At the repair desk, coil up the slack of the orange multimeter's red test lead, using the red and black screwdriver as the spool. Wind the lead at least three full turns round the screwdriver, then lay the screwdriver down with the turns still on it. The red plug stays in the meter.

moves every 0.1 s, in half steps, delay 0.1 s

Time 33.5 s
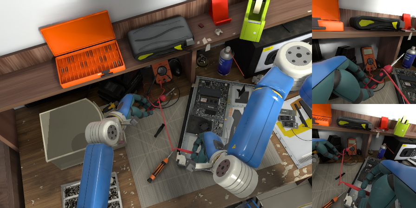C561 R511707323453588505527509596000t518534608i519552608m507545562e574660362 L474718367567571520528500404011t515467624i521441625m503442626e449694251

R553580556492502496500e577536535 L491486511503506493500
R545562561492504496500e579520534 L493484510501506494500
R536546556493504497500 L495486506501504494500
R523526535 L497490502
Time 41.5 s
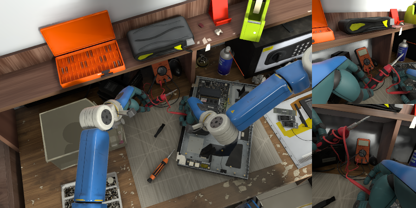C561 R501739371443581509500489599011t517529606i518566608m506543574e599672372 L473715369560580507512500401011t515467624i521441625m503442626e449690259

hold
R502498499t500504500i500496500
hold
R503498498i500496500
R503496498t500502500i500495500
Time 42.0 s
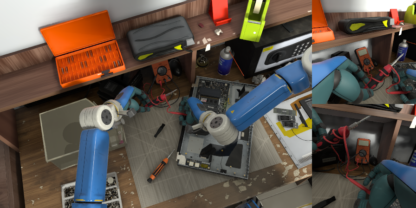C561 R501739371443581509500489599005t518533606i518562608m506543574e599672372 L473715369560580507512500401011t515467624i521441625m503442626e449690259

hold
Rt500499500i501495500
Rt500497500i501495500
Rt500497500i501495500
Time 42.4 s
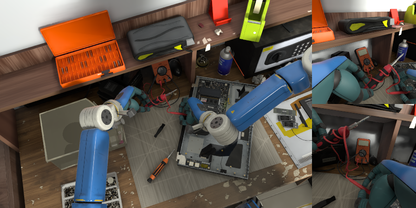C561 R501739371443581509500489599002t518533606i518558608m506543574e599672372 L473715369560580507512500401011t515467624i521441625m503442626e449690259

Ri500495499
Rt500501500i500499499
Rt500505499i500498498m500501499
Rt500505500i500498500m500501501
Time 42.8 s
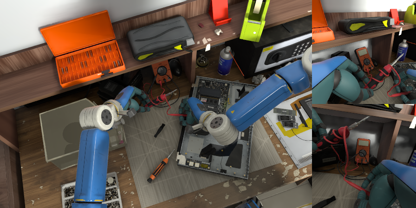C561 R501739371443581509500489599001t517533606i519554607m506543573e599672372 L473715369560580507512500401011t515467624i521441625m503442626e449690259

Rt500503500i500499500
Rt500501499i500497499m501500500
Rt501504497i501494496m500500497
R501494502500500497500t501508496i502491494
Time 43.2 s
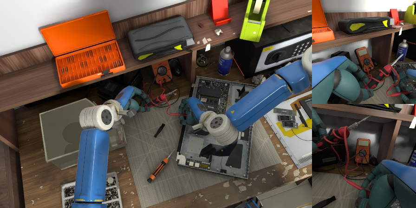C561 R501739371443581509500489599000t517534606i519553608m506543574e599672372 L473715369560580507512500401011t515467624i521441625m503442626e449690259

R501488504500500490500t501509496i502491494m500500497
R504484519502500486500t501511495i502489494m500500497
R510488537505496486500m500500497 L503498498
R512490561508492487500m500500497e512472506 L504504495500498497500
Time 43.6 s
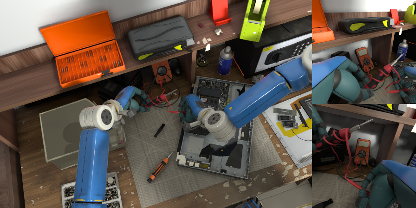C561 R501737373448585510499488599000t518535606i520552608m506544569e598669372 L473715368560580507512500401011t515467624i521441625m503442626e449690259

R509488577512488486500m500500497e515468507 L507510490
R499478577515486487500e508470504 L509514489
R490468564513488491500m500500497e498472501 L509516486500498500500
R480462544511490495500e490470500 L509520486
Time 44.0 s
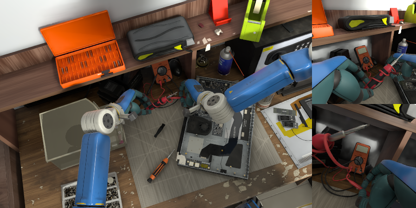C561 R502735388456589513489480597000t517535606i520552608m506544566e600663373 L474718367561579508513500401011t515467624i521441625m503442626e450692257

R472458530507490500500 L509518486500498503500
R467454512505490504500m500501498 L509520486499498506500
R462442498505492504500 L509516486499498506500
R465440476504496499500 L511520485499498506500
